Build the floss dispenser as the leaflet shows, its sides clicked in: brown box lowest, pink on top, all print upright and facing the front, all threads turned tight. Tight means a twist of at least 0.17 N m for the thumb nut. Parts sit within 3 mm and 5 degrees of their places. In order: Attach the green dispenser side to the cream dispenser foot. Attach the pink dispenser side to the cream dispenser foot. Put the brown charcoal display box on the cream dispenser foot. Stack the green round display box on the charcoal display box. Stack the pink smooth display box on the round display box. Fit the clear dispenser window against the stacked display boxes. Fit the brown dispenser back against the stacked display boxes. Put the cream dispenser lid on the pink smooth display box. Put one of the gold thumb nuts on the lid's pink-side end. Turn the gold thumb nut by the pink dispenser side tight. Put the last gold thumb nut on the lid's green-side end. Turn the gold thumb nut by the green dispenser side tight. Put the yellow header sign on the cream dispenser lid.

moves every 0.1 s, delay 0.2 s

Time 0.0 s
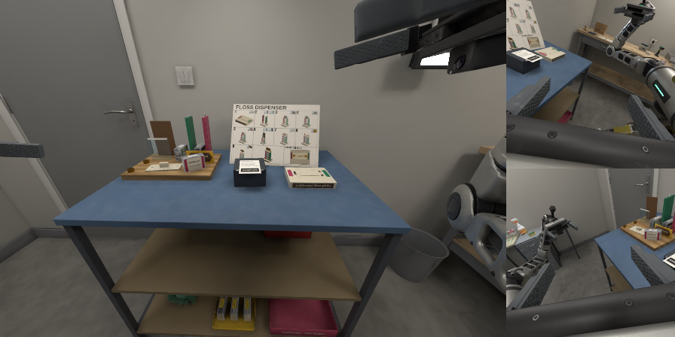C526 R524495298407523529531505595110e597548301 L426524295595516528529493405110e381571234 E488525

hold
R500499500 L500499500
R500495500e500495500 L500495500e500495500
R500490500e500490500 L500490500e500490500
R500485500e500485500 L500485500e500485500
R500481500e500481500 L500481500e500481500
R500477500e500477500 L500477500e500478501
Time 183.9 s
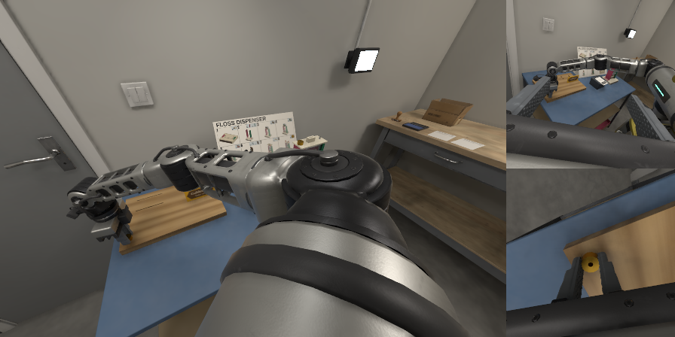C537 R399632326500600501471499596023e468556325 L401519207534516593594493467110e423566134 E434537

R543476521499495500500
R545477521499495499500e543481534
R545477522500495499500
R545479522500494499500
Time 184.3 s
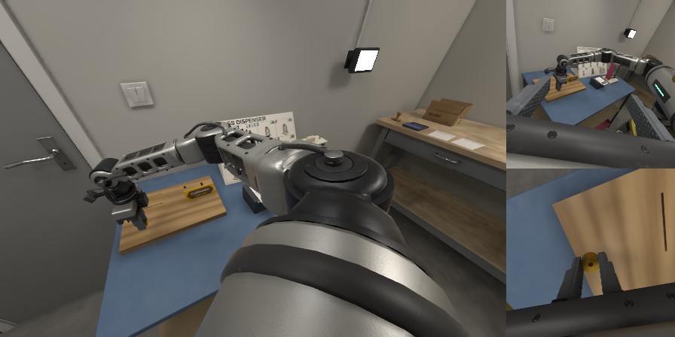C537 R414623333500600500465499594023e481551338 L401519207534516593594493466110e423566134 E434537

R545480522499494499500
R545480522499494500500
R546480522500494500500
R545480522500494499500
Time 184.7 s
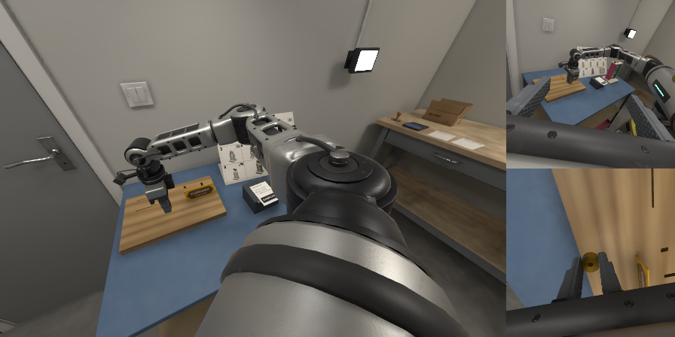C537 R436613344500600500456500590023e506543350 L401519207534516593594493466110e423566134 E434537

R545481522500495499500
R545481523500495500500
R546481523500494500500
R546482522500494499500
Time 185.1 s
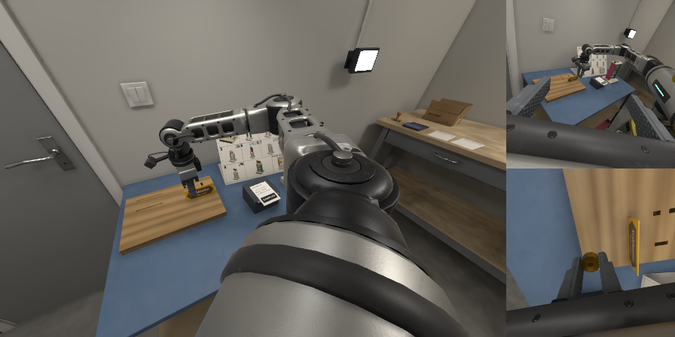C537 R456604354500600501449499586023e527539352 L401519207534516593594493466110e423566134 E434537

R545483522500494499500
R545483522500495499500
R545482522500495500500
R546483522500494500500
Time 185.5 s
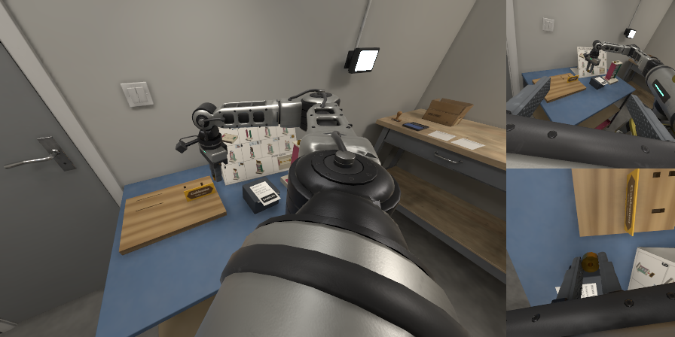C537 R476596363500600501441499581023e546537348 L401519207534516593594493466110e423566134 E434537

R546483523500494499500
R546484523500494499500e528501486
R546484523500494500500e525503486
R546484523500495500500e523502485
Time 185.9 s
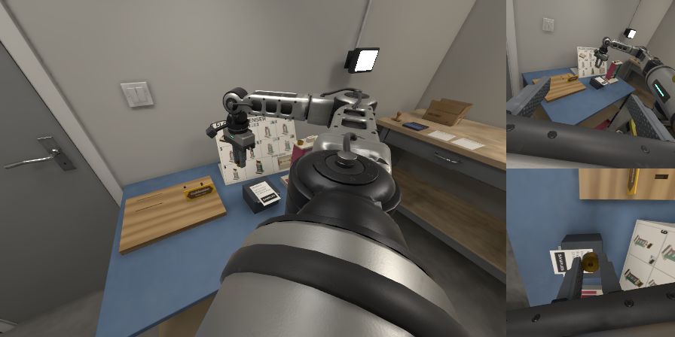C537 R496589373500600501434500575023e561536341 L401519207534516593594493467110e422565134 E434537

R546485523500495499500e519501487
R546486523500494499500e515502487
R546486523500494500500
R547486523500494500500
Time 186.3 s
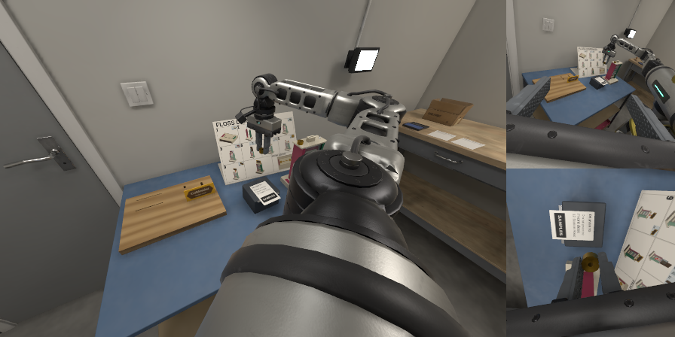C537 R516582383500600500428500570023e570537335 L401519207534516593594493467110e423565134 E434537

R547487523500494499500
R547488523500494499500
R547489523500494499500
R547490523501494499500
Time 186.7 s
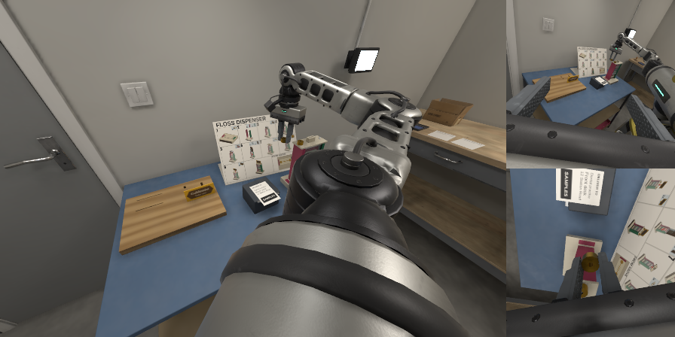C537 R537576393500600500422500563023e573536332 L401519207534516593594493467110e423565134 E434537

R547491524501494500500
R547493524501494500500
R547498524501495499500
R545503523501495499500
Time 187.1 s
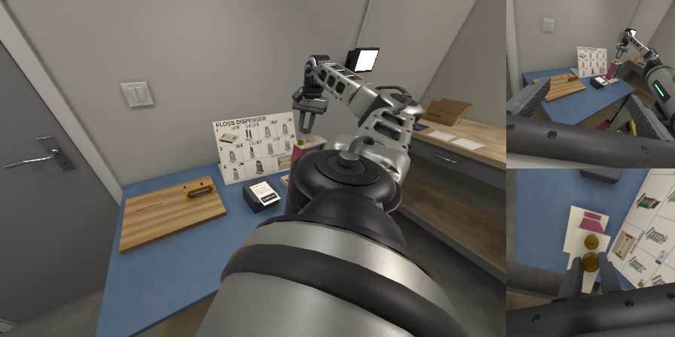C537 R558573403499600500417499556023e571534334 L401519207534516593594493467110e423565134 E434537

R533509518500496499500
R520513511500497499500
R509509506
R503503502
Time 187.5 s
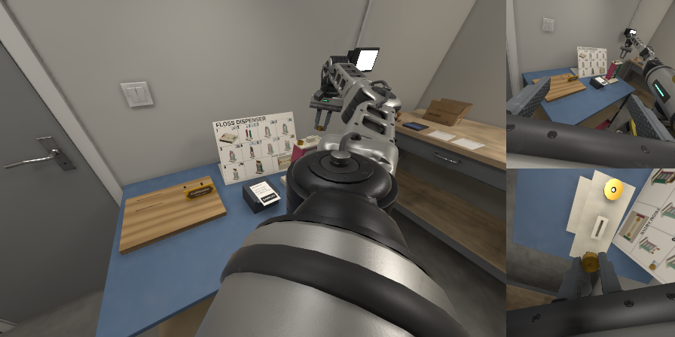C537 R573576410500600500414500551023e563533340 L401519207534516593594493467110e423565134 E434537

hold
hold
R500505500
R500510500
R500511500
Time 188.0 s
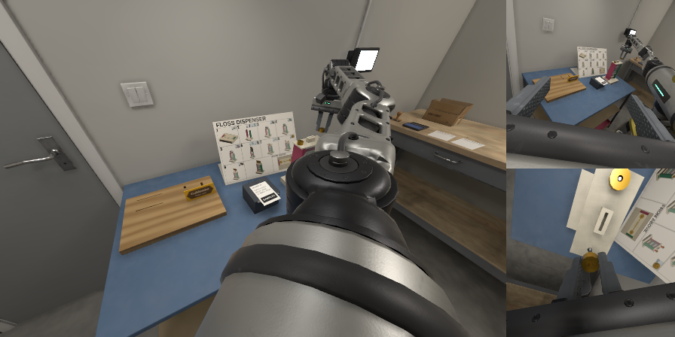C537 R574577411500600500414500551023e563533340 L401519207534516593594493467110e423565134 E434537

R499508500
R500506499
R500505499
R500504500
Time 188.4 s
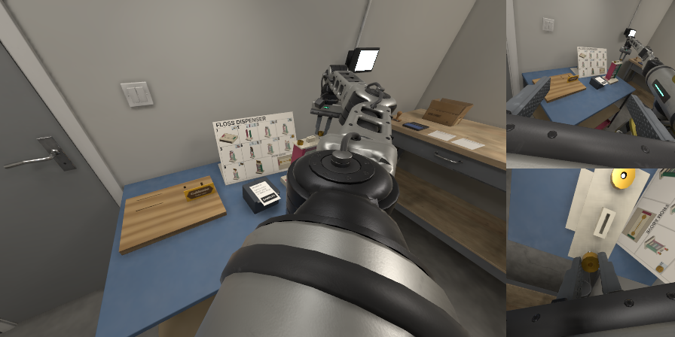C537 R573581411500600500414500551023e564534339 L401519207534516593594493467110e423565134 E434537

R500505500
R500506501
R501506501
hold
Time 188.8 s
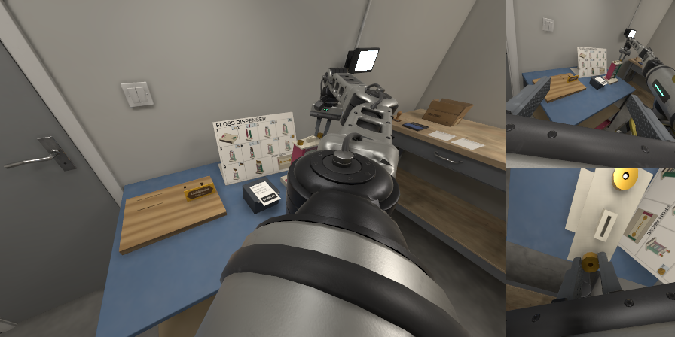C537 R573583411500600500414500551023e565534339 L401519207534516593594493467110e423566134 E434537

hold
hold
R500502501500522500500
R500502501500544500500
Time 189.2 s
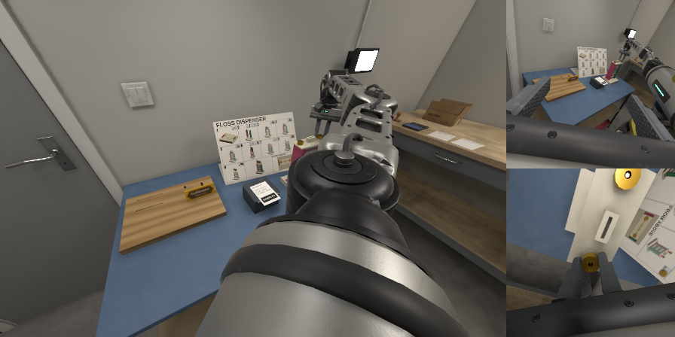C537 R574584410500600500414500551023e565535339 L401519207534516593594493467110e423566134 E434537

R500502502501552500500
R500502502501553500500e501503501
R500502502500554500500
R500502502500554500500
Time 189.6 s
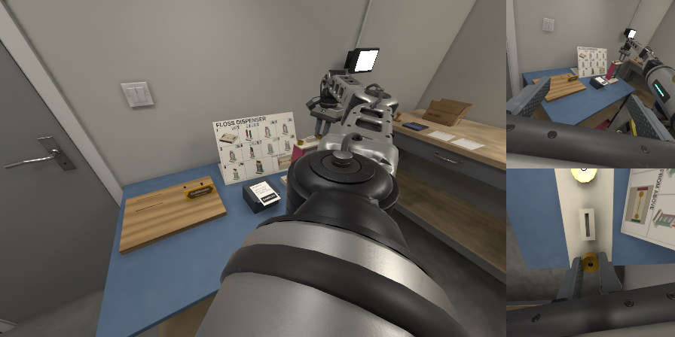C537 R573584410500600500458500591023e565535339 L401519207534516593594493467110e423566134 E434537

R500502501501554500500
R500502502501554500500
R500502502500554500500e499503500
R500502502501554500500
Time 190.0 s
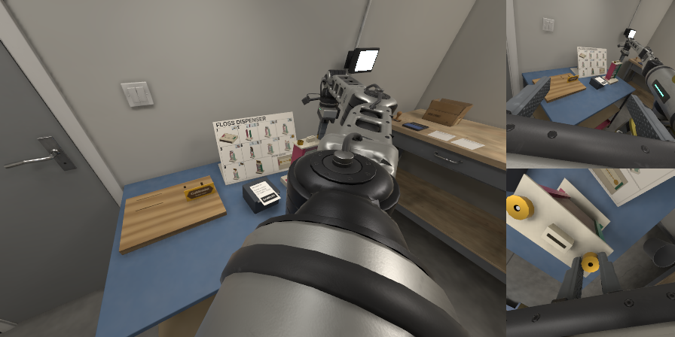C537 R574584410500600500527500596023e565534339 L401519207534516593594493467110e423565134 E434537

R500502502501554500500
R501502502501554500500
R500502502501554500500
R500502502501554500500e501503501
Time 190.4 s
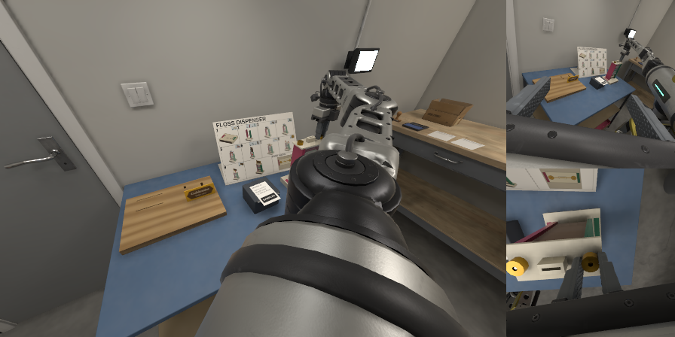C537 R573584410500600500588500548023e565535339 L401519207534516593594493467110e423566134 E434537

R500501502500554500500
R501501502500554500500
R501501502501553500500
R501501502501553500500
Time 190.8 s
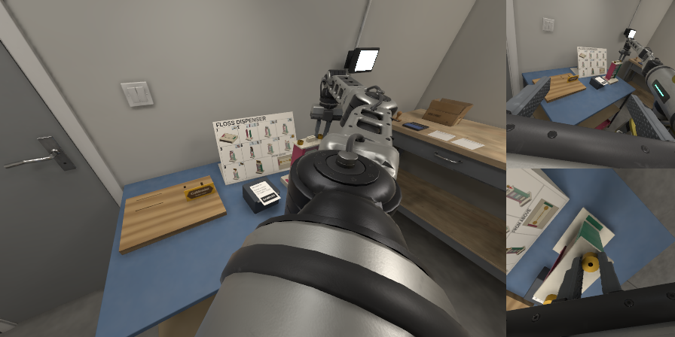C537 R573584410500600500592500461023e564535339 L401519207534516593594493466110e422565134 E434537

R501501502501554500500e500503500 Le500499500
R501501502501554500500
R501501502501554500500
R501501502501554500500
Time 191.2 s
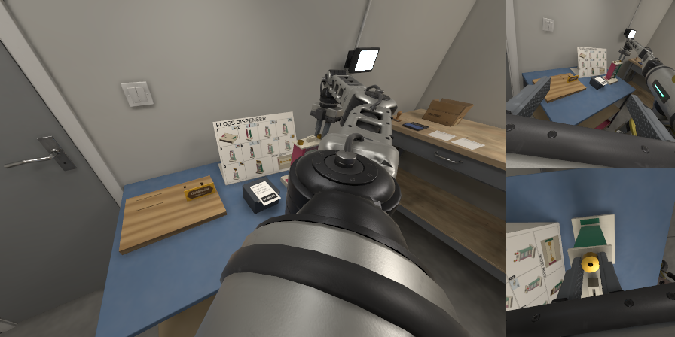C537 R574584410500600500546500411023e565535339 L401519207534516593594493467110e423565134 E434537

R501501502501554500500
R501501502501554500500
R501501502501554499500e500504500 Le500500500
R501501502501554499500
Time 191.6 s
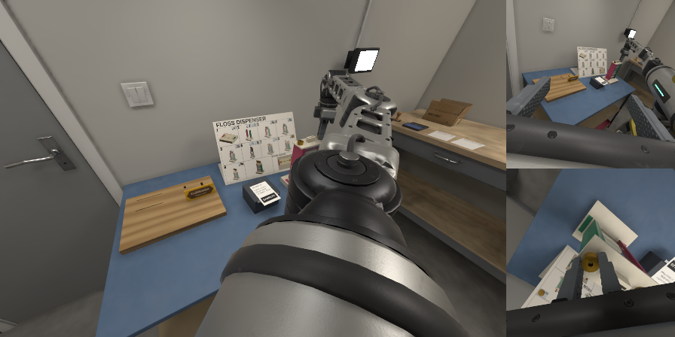C537 R573584410500600500469500405023e565535339 L401519207534516593594493467110e423565134 E434537

R501501502501554500500
R501501501501550500510
R501501501501532500500
R500501501500512500500
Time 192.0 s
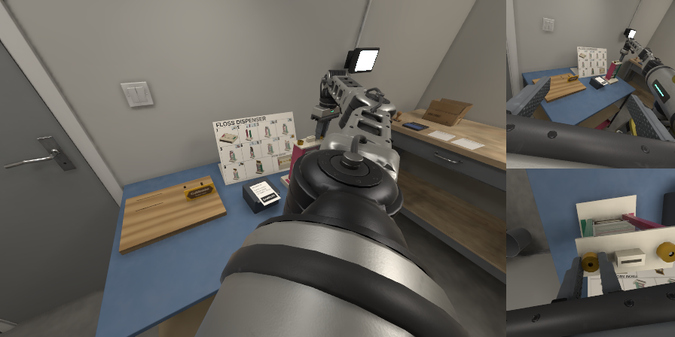C537 R573584410500600500410500456023e564536339 L401519207534516593594493467110e423565134 E434537

hold
R499499500500496500500
R501500500500477500500
R501500500500456500500
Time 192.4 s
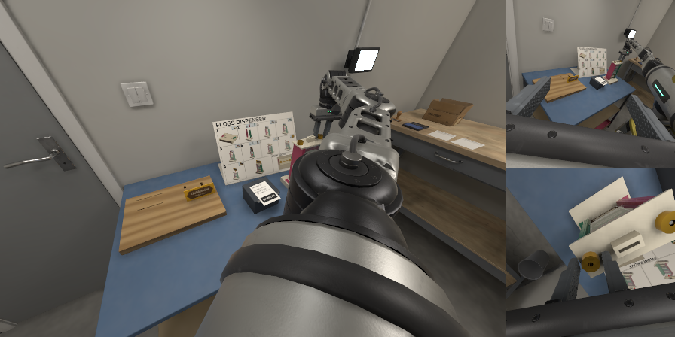C537 R573584411500600500402500483033e564536339 L401519207534516593594493467110e423565134 E434537

R500500500500446500500e501501500
R500500500500445500500
R500500500500445499500
R500500500500444499500
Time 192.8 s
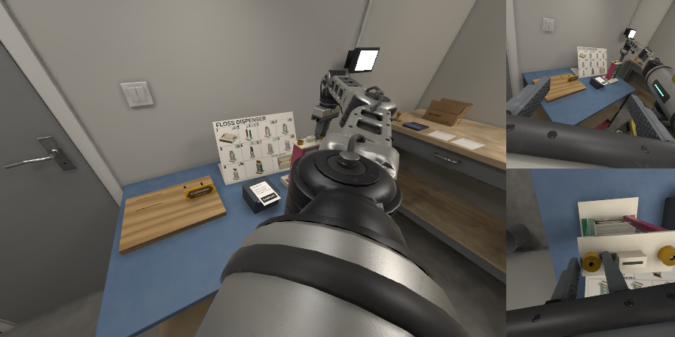C537 R574584411500600500432500427033e564536339 L401519207534516593594493467110e422565134 E434537

R500500500500444500500
R500500500500445500500e499502501 Le500499500
R500500500500445500500
R499500500499444500500
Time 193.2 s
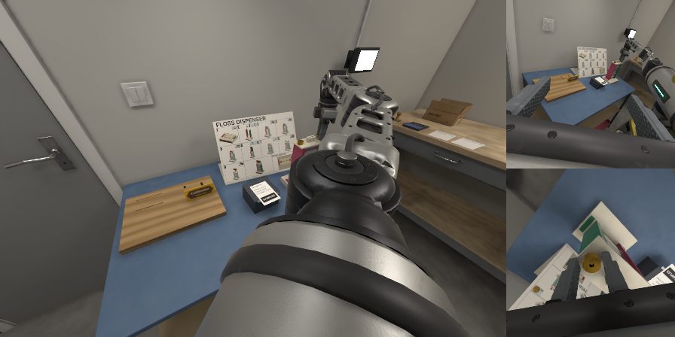C537 R573584411500600501498501400033e565535339 L401519207534516593594493467110e422565134 E434537

R500500500500444499500
R500500500500444500500
R501500500500445500500e501502500
R500500501500445500500
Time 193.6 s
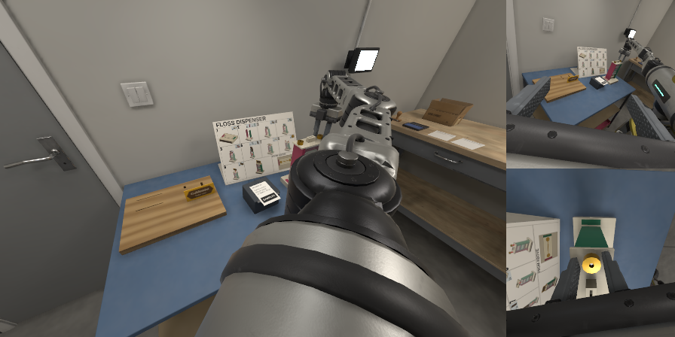C537 R573584411500600500579500439033e565535339 L401519207534516593594493467110e423565134 E434537

R500500500500444500500
R500500500500444499500
R500500500500445499500
R500500500500445500500
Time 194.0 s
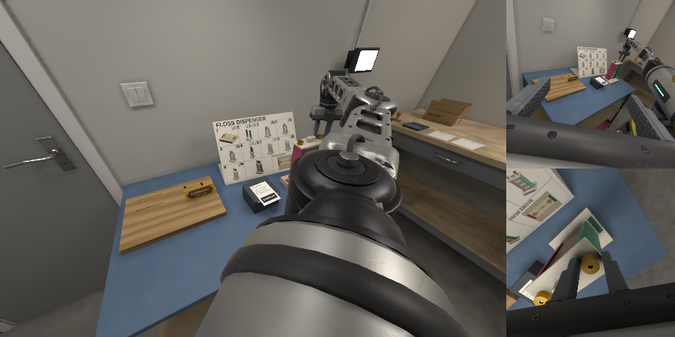C537 R574584411500600500598500518033e565535339 L401519207534516593594493467110e423565134 E434537

R500500500499444500500e499502501
R500500500499444500500
R499500500500445500500
R500500500500445500500
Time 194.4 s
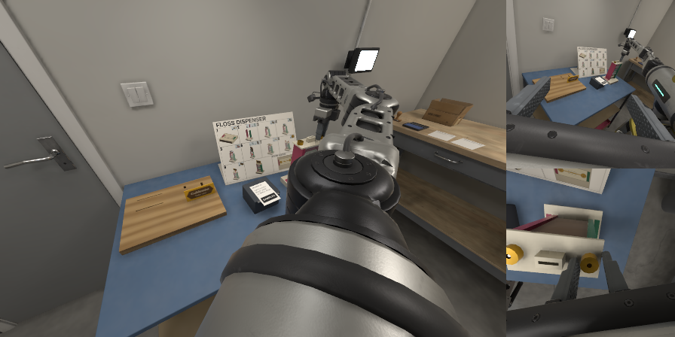C537 R574585411501600500562499579033e565535339 L401519207534516593594493467110e423565134 E434537

R501500500500444500500
R500500501500444500500e499502501
R500500500500445500500
R499500500500445500500
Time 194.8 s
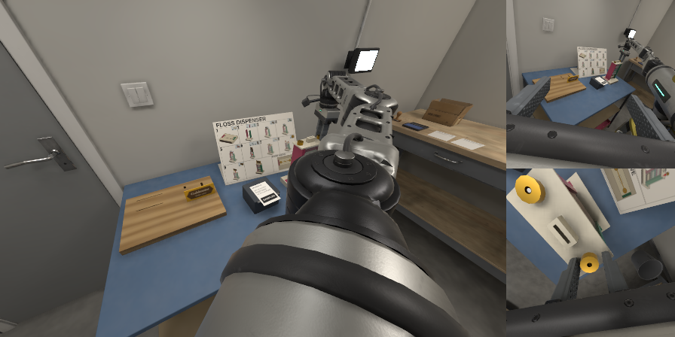C537 R574585411500600501473499596033e565535339 L401519207534516593594493467110e423566134 E434537

R500500500500444499500
R500500500500448499500
R500500500499468500500
R500500500499488500500
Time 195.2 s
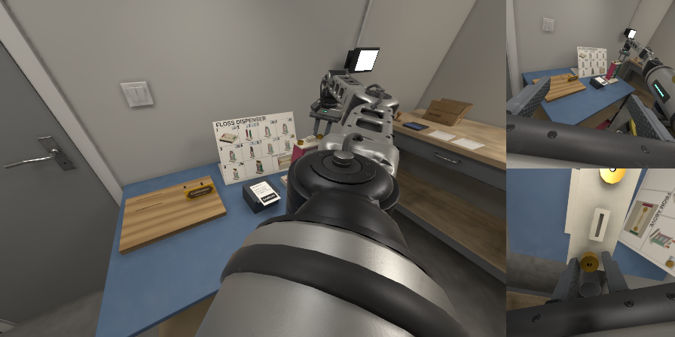C537 R573584411500600501411500545033e565534339 L401519207534516593594493467110e423565134 E434537

R500500500500498500500
hold
hold
R500500500500500500487
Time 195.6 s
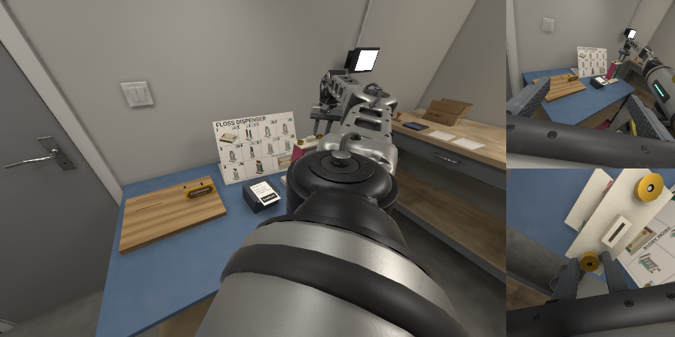C537 R574584411500600500404500527033e565534339 L401519207534516593594493467110e423565134 E434537

hold
hold
hold
R500500500500504500495
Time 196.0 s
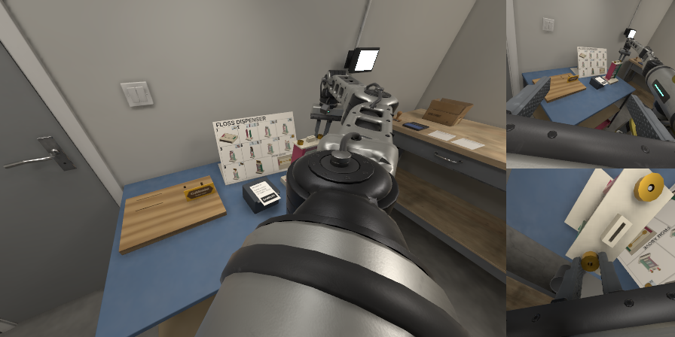C537 R574584411500600500404500527024e565534339 L401519207534516593594493467110e423565134 E434537

R500500500500523500500e500503501
R500500500500544500500
R500500500500554500500
R500500500500556500500
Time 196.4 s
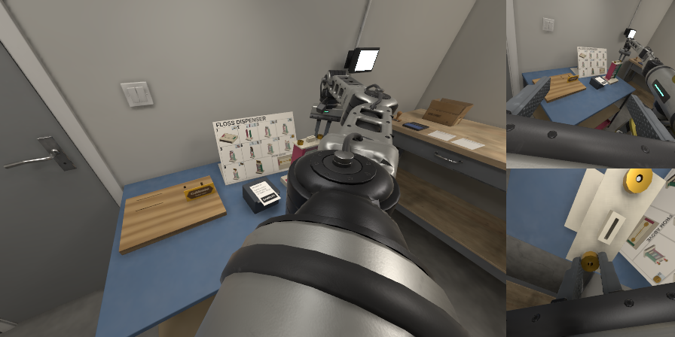C537 R574584411500600500418500558024e564535339 L401519207534516593594493467110e423565134 E434537

R499500500501556500500
R499500501501555500500e502503499
R499500501500555501500
R499500501501556501500
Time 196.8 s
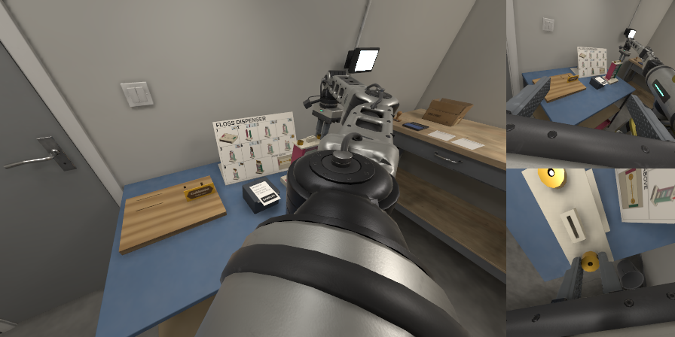C537 R574584410501600500488500599024e565535339 L401519207534516593594493467110e423565134 E434537

R499500501501556500500
R499500502501555500500
R499500502501555500500e499503502
R500500502501556500500
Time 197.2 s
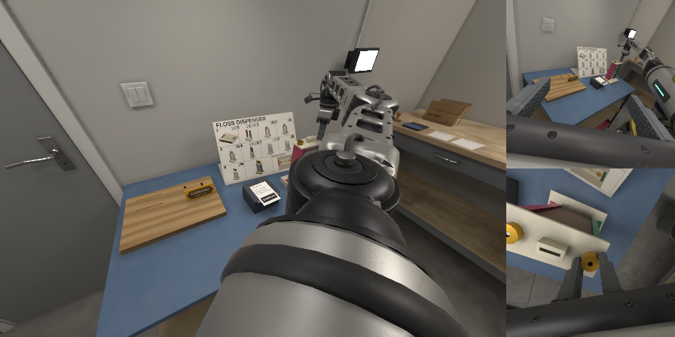C537 R574585410500600500557500582023e565535339 L401519207534516593594493467110e423565134 E434537

R500500502501556500500
R500500502501556500500
R500500502501556500500
R500500502501556500500
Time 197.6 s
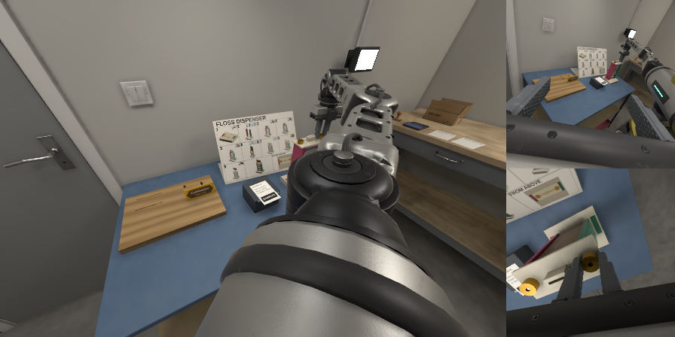C537 R573584410500600500600500502023e565534339 L401518207534516593594493467110e422565134 E434537

R501500502501555500500e501503501
R501500502501555500500
R501500502501556499500
R501500502501556499500
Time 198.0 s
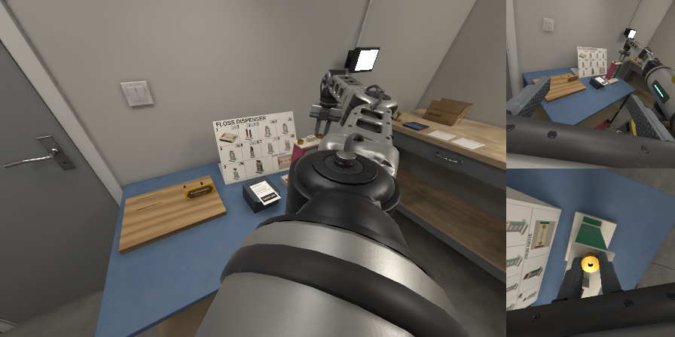C537 R573584410500600500576500436023e565535339 L401518207534516593594493467110e422565134 E434537

R501500502501556500500
R501500502501556500500e499503500 Le500500501
R501500502501556500500
R501500501501556500500
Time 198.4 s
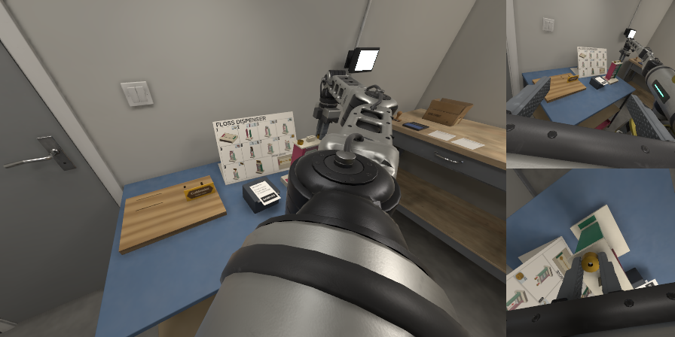C537 R573584410500600500493500400023e565536339 L401519207534516593594493467110e422565134 E434537

R501500501501556500500
R501500501500555500500
R501500501500555500500e500502501
R501499501501552500510
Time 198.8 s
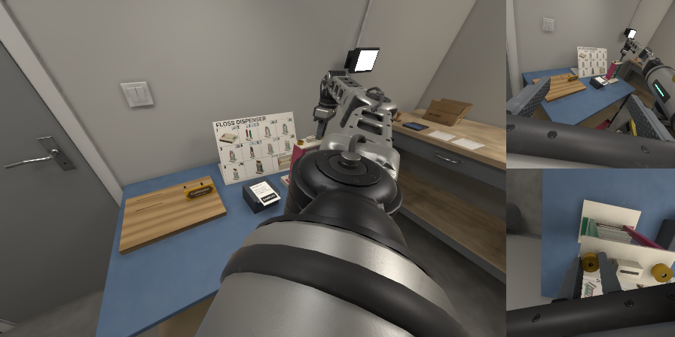C537 R573585410500600500421500438023e564536339 L401519207534516593594493467110e423566134 E434537

R501499501501533500500
R501499501500512499500
hold
hold
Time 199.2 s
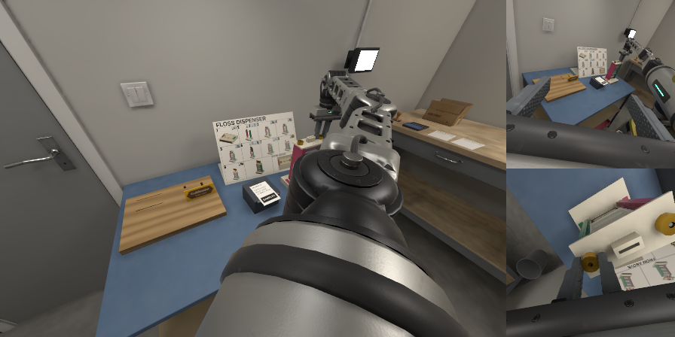C537 R573585410500600500401500484023e564536339 L401519207534516593594493467110e422566134 E434537

hold
R500500500501496500500
R500500500500477500500
R501500500500456500500
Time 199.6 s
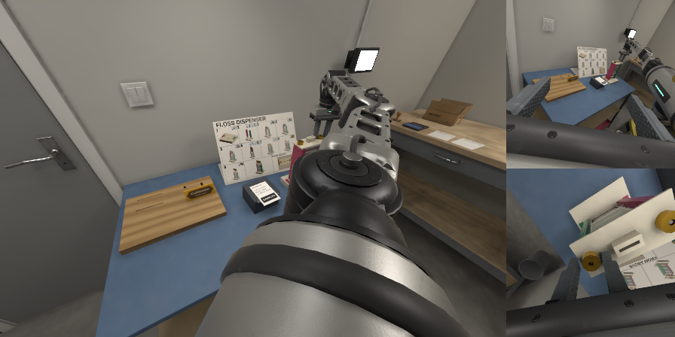C537 R573584411500600500402500482033e565536339 L401519207534516593594493467110e423566134 E434537

R499500500500446500500e501501500
R500500499500445500500
R500500500499444500500
R501500500500444499500
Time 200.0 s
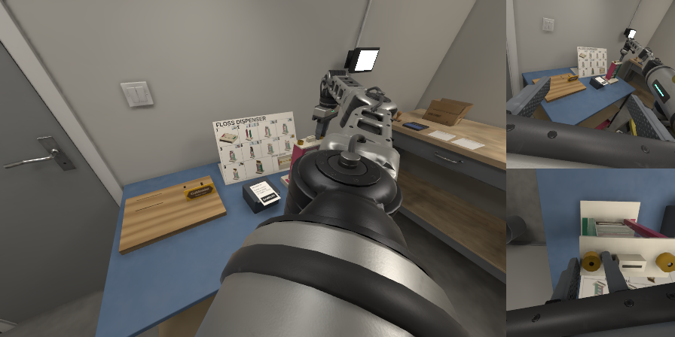C537 R573584411500600501439500421033e565536339 L401518207534516593594493467110e422565134 E434537

R500500500500445499500
R500500500500445500500e500502501
R499500501500444500500
R500500500500444500500
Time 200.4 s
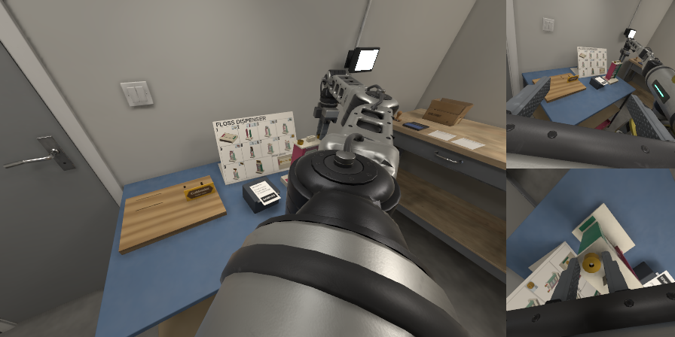C537 R573584411500600500518500402033e565535339 L401518207534516593594493467110e422565134 E434537

R501500499500445500500
R501500500500445499500
R500500501500444499500
R499500500499444500500e499502501
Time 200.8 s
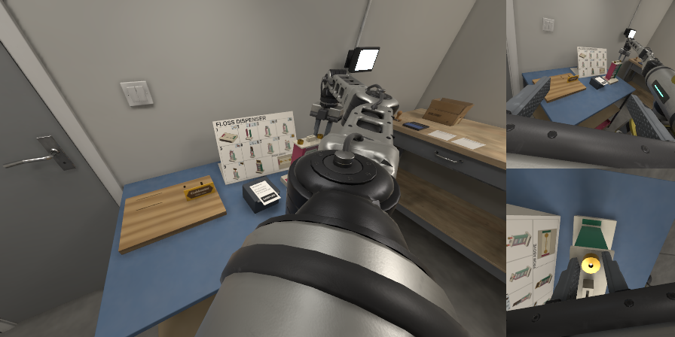C537 R574584411500600501585500447033e565534339 L401518207534516593594493467110e422565134 E434537

R499500500499445500500
R500500500500445500500
R501500500500444500500
R501500500500444500500
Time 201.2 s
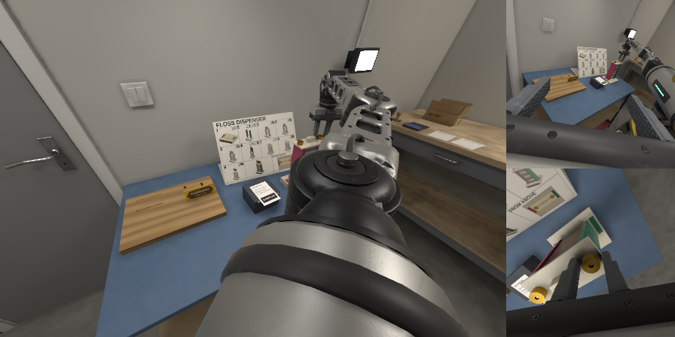C537 R573585411500600500596500527033e565535339 L401519207534516593594493467110e423566134 E434537

R499500500500444500500e501502500
R500500500500445500500
R500500500500445500500
R500500500500444499500
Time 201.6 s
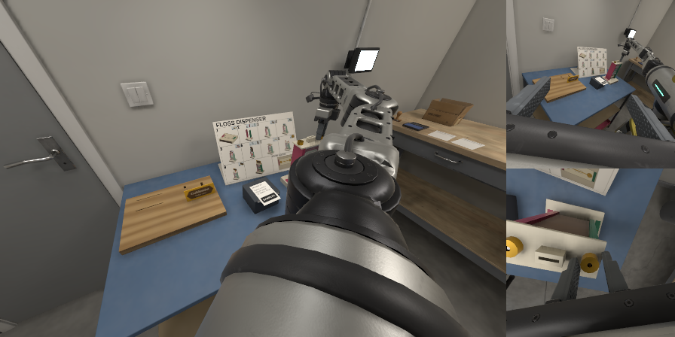C537 R573584411500600501553500585033e565535339 L401519207534516593594493467110e422566134 E434537

R500500500500444499500
R500500500499445500500e498502501
R500500500499445500500
R500500500500444500500
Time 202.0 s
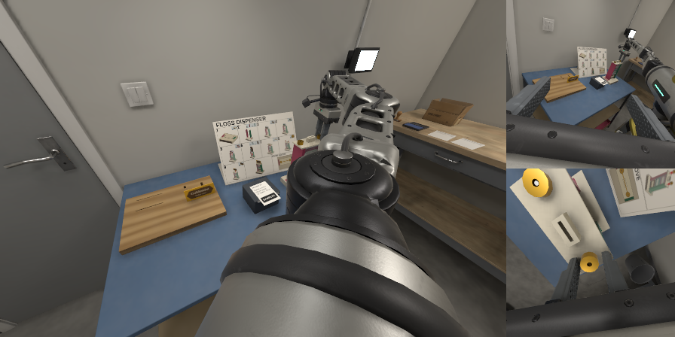C537 R574584411501600501473499596033e565534339 L401519207534516593594493467110e422566134 E434537

R500500500500444500500
R500500500500448500500
R500500500500468500500
R500500500500489500500
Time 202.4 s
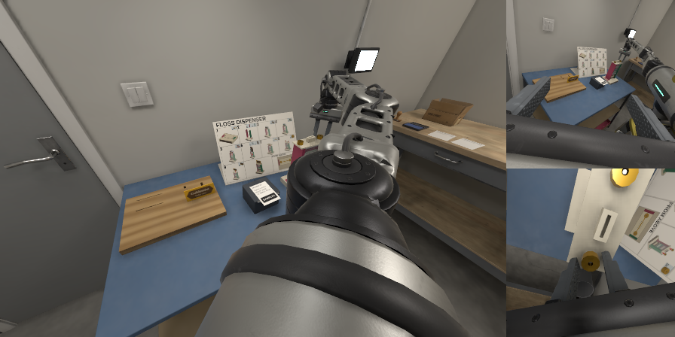C537 R573584411500600501407500537033e565534339 L401519207534516593594493467110e422566134 E434537

hold
hold
R500500500500500500487
hold
hold
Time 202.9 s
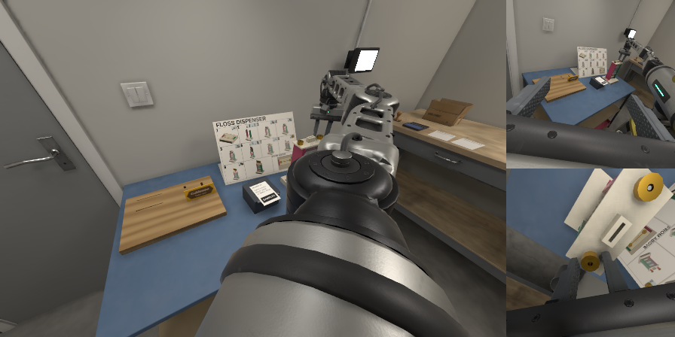C537 R573584411500600501404500528033e565534339 L401519207534516593594493467110e422566134 E434537

hold
R500500500500513500494
R500500500500535500500e500503501
R500500500500550500500
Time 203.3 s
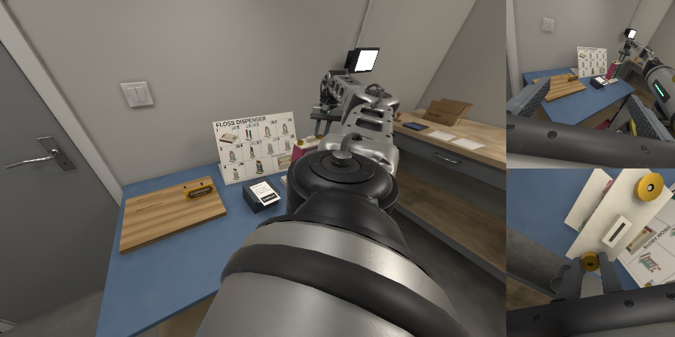C537 R573584411500600501405500530024e565534339 L401519207534516593594493467110e422566134 E434537

R500500500500554500500
R500500500500555500500
R499500501500556500500
R499500501500556500500e499504500
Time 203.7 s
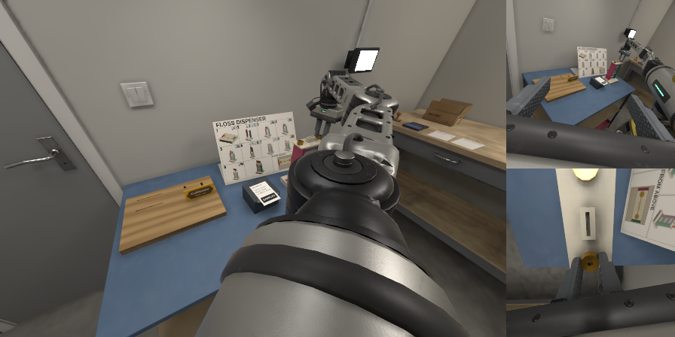C537 R574584411500600500448500586024e565535339 L401519207534516593594493467110e422566134 E434537

R499500501501555500500
R499500501501555500500
R499500502501556500500
R499500502501556500500
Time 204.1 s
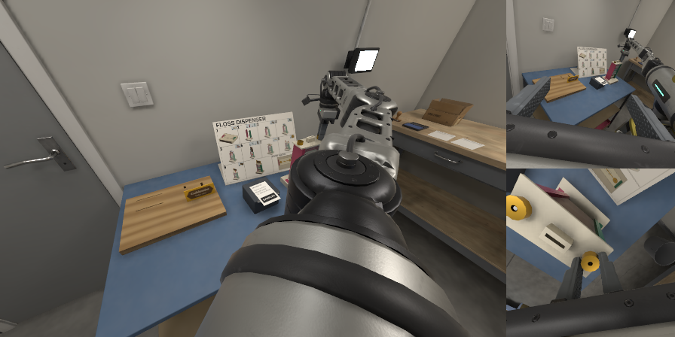C537 R574585410501600500539500592024e565535339 L401519207534516593594493467110e422566134 E434537

R499500502501555500500
R500500502501555500500e500502501
R500500503502555500500
R500500503502556500500
